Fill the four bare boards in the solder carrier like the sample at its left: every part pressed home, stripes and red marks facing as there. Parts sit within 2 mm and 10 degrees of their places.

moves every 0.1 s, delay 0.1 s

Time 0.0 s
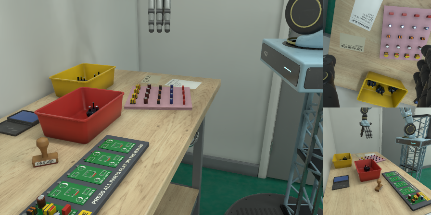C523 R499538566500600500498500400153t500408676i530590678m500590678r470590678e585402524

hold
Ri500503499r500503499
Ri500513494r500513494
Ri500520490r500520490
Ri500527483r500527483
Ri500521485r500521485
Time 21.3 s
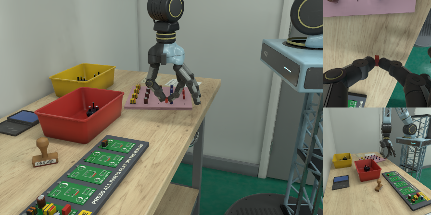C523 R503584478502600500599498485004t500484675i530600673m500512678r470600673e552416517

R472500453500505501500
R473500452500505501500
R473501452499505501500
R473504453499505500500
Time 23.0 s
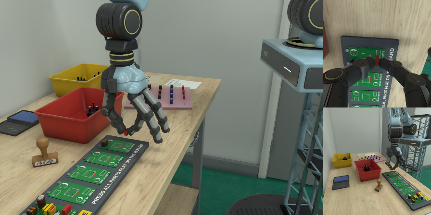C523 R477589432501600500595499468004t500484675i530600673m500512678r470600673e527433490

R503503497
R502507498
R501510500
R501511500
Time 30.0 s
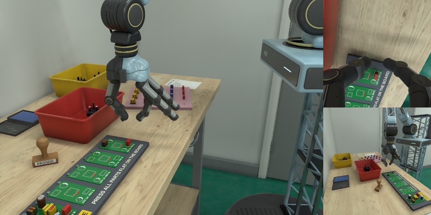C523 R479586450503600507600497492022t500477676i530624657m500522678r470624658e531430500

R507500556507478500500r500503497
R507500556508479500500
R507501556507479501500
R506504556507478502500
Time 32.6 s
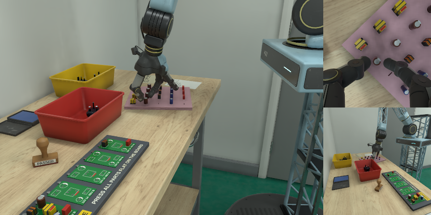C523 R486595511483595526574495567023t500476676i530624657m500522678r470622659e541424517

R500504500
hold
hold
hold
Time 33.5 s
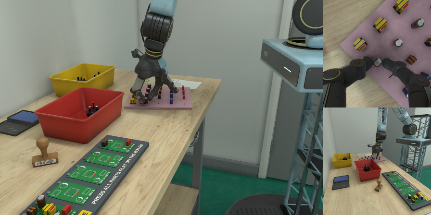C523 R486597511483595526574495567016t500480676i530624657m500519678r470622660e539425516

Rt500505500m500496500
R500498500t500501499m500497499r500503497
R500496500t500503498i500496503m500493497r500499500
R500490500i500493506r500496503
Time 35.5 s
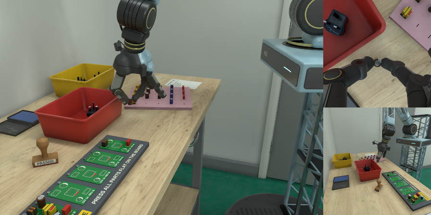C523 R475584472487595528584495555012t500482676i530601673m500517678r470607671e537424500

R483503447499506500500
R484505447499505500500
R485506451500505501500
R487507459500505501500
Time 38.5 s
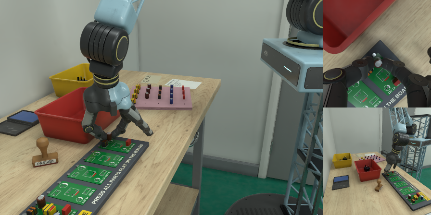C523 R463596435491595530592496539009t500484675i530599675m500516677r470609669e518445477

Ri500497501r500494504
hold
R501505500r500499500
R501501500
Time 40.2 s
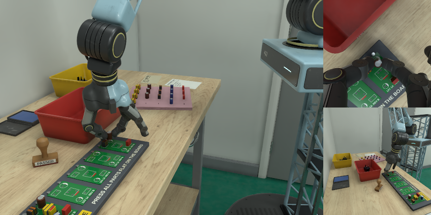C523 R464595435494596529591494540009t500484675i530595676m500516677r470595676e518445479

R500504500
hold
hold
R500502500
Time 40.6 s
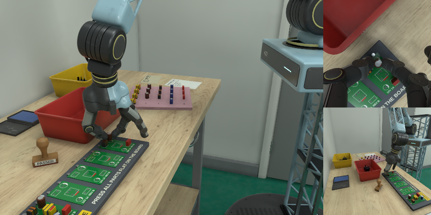C523 R464596436494596529591494540009t500484675i530595676m500516677r470594676e517445479

hold
R500504500
R500506500
R500507500
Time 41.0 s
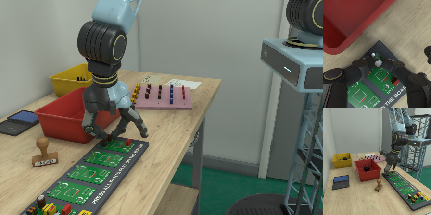C523 R464596436493596529591494540009t500484675i530595676m500516677r470594676e517446479

R500507500
R500507500
hold
R500502500
R501498500
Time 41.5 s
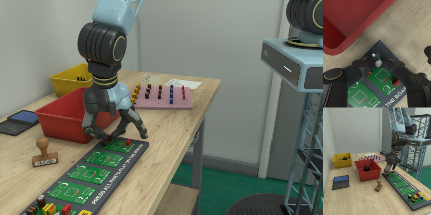C523 R464596436493596529591494540009t500484675i530595676m500516677r470594676e517446479

R500498500
hold
hold
hold
Rt500516493m500475489
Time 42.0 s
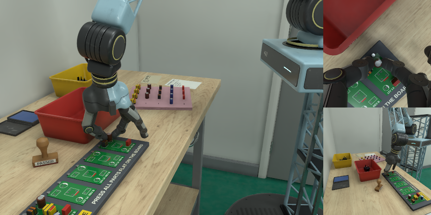C523 R464596436494596529591494540009t500484675i530595676m500516677r470594676e517446479

R500500499t500506498m500491497
Rt500499500m500499500
Rm500500499
R500499500t500499500m500500499
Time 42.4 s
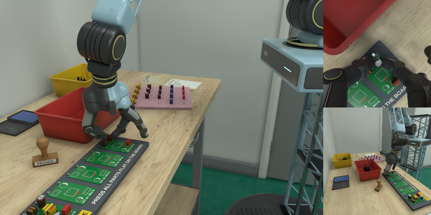C523 R464596436494596529591494540012t500483675i530595676m500518678r470594676e517446479

R500497500t500499500
R500493500t500498500m500501500
R501490500
R503486504499500500500t500499499e505492510
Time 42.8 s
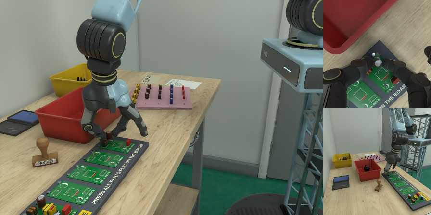C523 R463594436493596529591494540015t500481675i530595676m500519678r470594676e518445479

R506483509499501499500
R510485518498503499500t500498500i500513493r500514493
R515491525497505499500t500498501i500520489r500517491
R521495534497506499500t500498501i500520488r500517490
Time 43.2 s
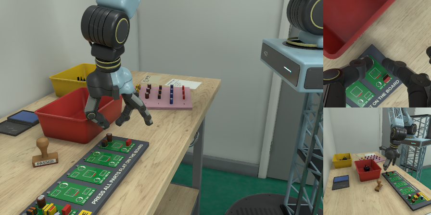C523 R467588441495596527592494538016t500480675i530602673m500519678r470602673e522439484

R525496541496507498500i500516489r500516489
R527497544495508498500i500511492r500513490
R528498546495509498500r500509493
R528499547495509498500i500503497
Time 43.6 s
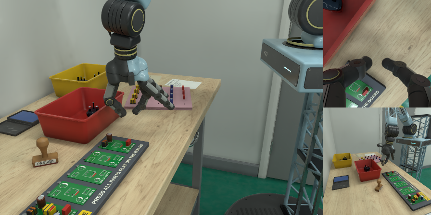C523 R478586459499598521596495528018t500479676i530623659m500519678r470621660e529431496

R529500547495508498500r500504496
R528500547495508498500i500503497
R528500547495508498500i500504496r500503497
R529501547495508499500r500505496
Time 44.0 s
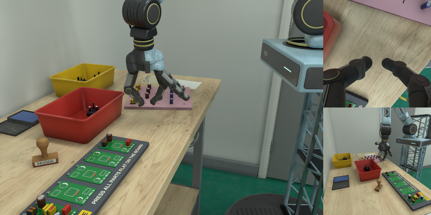C523 R490586479503599513599495516018t500479676i530621660m500519678r470621660e539424510

R529504547495509499500i500505496
R528506545495509499500i500503497r500502498
R526508543495508499500
R522509536496506500500
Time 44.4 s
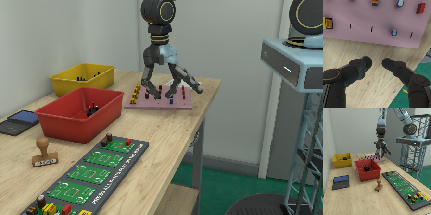C523 R503588499505600505600495503018t500479676i530624658m500519678r470625657e550420524

R518509529497505500500
R512507519
R507505511499502499500
R503502505
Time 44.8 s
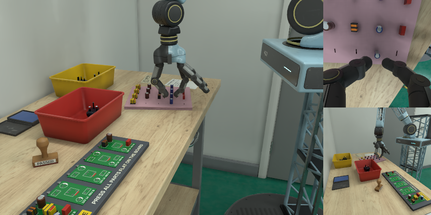C523 R509591510505600500600495497018t500479676i530624657m500519678r470625657e555420533

hold
hold
hold
R499505500
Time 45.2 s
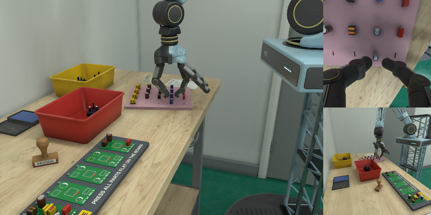C523 R510592510505600500600495496018t500479676i530624657m500519678r470625657e555420535

R498509499
R498510499
R500508499
R501505500
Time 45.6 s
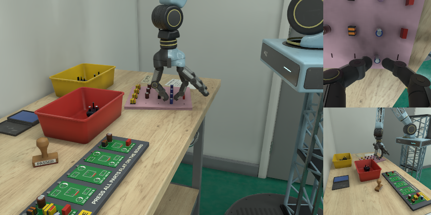C523 R509595510506600500600494496018t500479676i530624657m500519678r470625657e552422535

R500503500
hold
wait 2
R500501500t500503500m500498500
R500502500t500504500m500496500
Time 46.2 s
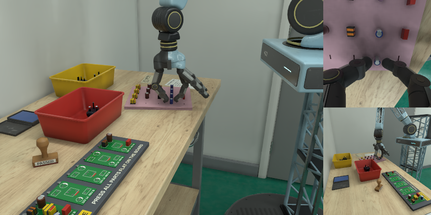C523 R509596510506600500600494496018t500479676i530624657m500519678r470625657e551423535

Rt500504500
Rt500504500m500496500
Rt500504500m500496500
Rt500501499m500498499
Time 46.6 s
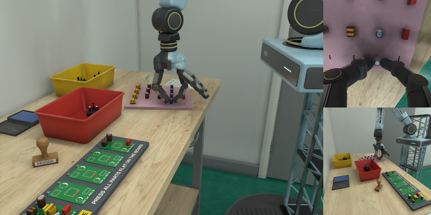C523 R509597510506600500600494496011t500482676i530624657m500516678r470625657e550423534

R500498500t500503498i500495504m500494497r500495504
R500496500i500493506r500493506
R500490500t500505499i500492506m500494498r500493506
R500485500i500492506r500492506
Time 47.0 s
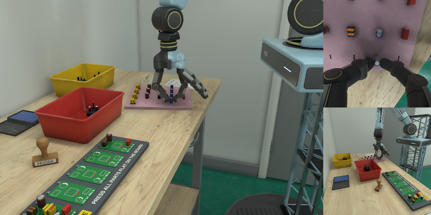C523 R509596510506600500600494496009t500483675i530621660m500515677r470621660e551423535

R501489500i500492506r500492506
Ri500492505r500492506
Ri500492505m500493498r500492505
Ri500492505r500494504
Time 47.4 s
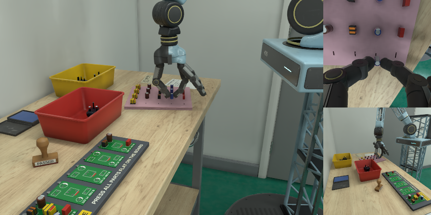C523 R509592510505600500600495496009t500484676i530611667m500515678r470612667e555420535

R500498499
R498490496i500494503r500496502
R497482492500501500500
R494483484500502500500
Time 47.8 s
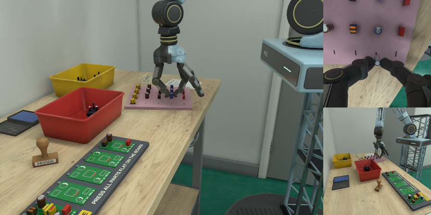C523 R509590510506600500600494496008t500483676i530603672m500515678r470605672e556420534

R490489476500503500500r500497501
R485494466500503500500
R484495459500504500500
R483496456500504500500
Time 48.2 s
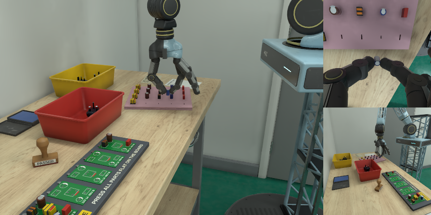C523 R505585499505600500600495492008t500483676i530600673m500515678r470601673e556417529

R482498454500504500500
R481499454500504500500
R481500454499505500500
R482500454499505500500
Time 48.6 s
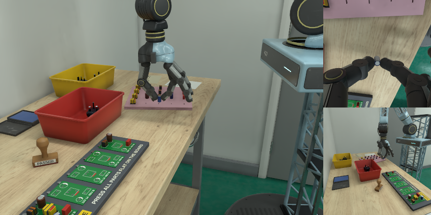C523 R497584479506600500599494486008t500483676i530600673m500515678r470600673e547420519

R482500454500504501500
R481500453500504501500
R481500454499505500500
R482501454499505500500
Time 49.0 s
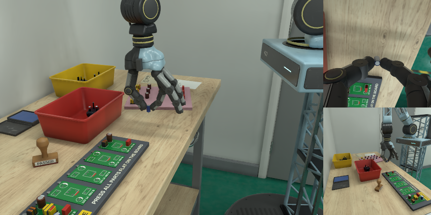C523 R489584459505600499598495479008t500483676i530600673m500515678r470600673e539424508

R482503454500504501500
R482505454500504501500
R483506458499504500500
R486507465499504500500
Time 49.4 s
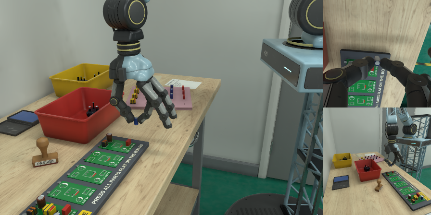C523 R481585439505600499596495472008t500483676i530600673m500515678r470600673e530430496

R488506472
R492505481500502501500
R496504489
R499502495
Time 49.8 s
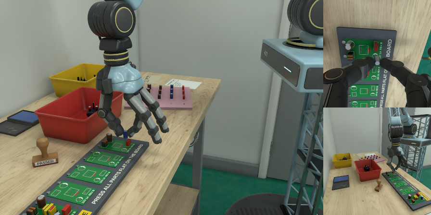C523 R476588426506600499595494468008t500483676i530600673m500515678r470600673e525435489

hold
hold
hold
hold
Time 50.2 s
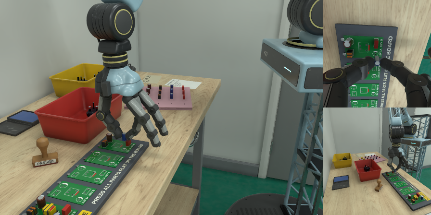C523 R475588425505600498594495468008t500483676i530600673m500515678r470600673e524436487

R499505500
R498511500499501500500
R498513499
R499511500
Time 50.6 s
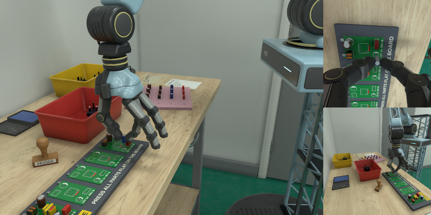C523 R475591425505600498594494467008t500483676i530600673m500515678r470600673e523437487

R500509500
R500507500
hold
hold
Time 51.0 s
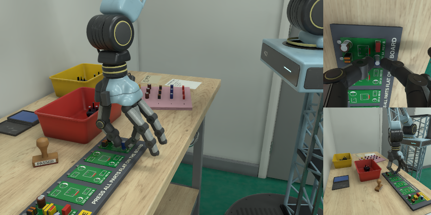C523 R475595425505600497594494467008t500483676i530600673m500515678r470600673e521440487

hold
R500500500
Rt500506497i500502500m500490496r500502499
R500502500t500513494i500504499m500480491r500503499
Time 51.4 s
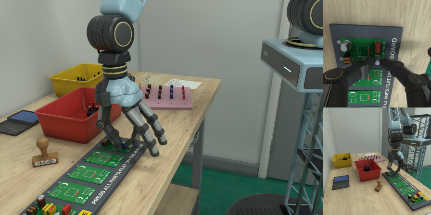C523 R475595425505600497594494467008t500483676i530600673m500515678r470600673e521440486

R500503500t500520490i500501500m500470484r500501500
R500504500t500520490i500497501m500468483r500497502
R500506500r500495503
R500507500i500496502r500495502
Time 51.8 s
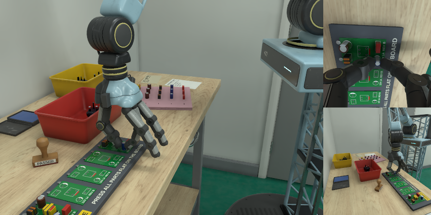C523 R475596425505600497594494467006t500485675i530601673m500514677r470601673e521440486

R500508501i500496502
Ri500496502r500497501
hold
R500502500
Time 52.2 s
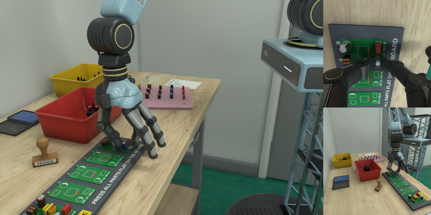C523 R475596425505600497594494467005t500486674i530596676m500514677r470596676e520441486

R500498500
R500498500
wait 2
R500500500t500510496m500483493
Rt500500499m500499500
Rt500499500m500501500
hold
